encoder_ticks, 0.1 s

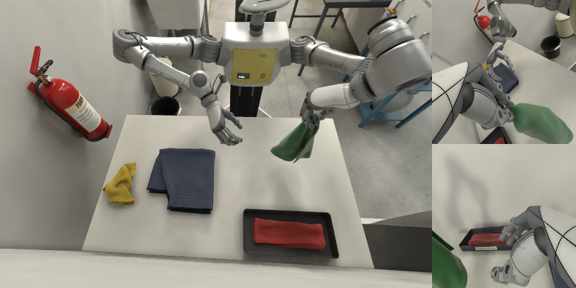R joints 109 80 -102 137 37 -34 142, 582 -74 272, 15 75 -65, 99 -13 8, 49, tips 13 18 134, 25 83 136, 6 84 135, -11 84 132. L joints 104 48 -42 68 124 -108 -36, 617 137 419, 2 6 -100, 19 98 6, 0, tips 16 -38 135, 25 -54 136, 7 -54 137, -12 -51 131. Torso joints 556. Base. Camera 991 -107 919, -48 -7 -87, -6 100 -4
3294,2958,891,3606,2471,1661,3662,49,13,18,134,25,83,136,6,84,135,-11,84,132,3230,2599,1573,2827,3457,819,1636,0,16,-38,135,25,-54,136,7,-54,137,-12,-51,131,556,0,0,2048

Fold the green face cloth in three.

3242,2942,930,3603,2402,1645,3749,49,13,18,134,25,83,136,6,84,135,-11,84,132,3267,2588,1530,2774,3496,777,1541,0,20,-70,121,21,-37,128,6,-42,131,-12,-51,131,555,0,0,2048
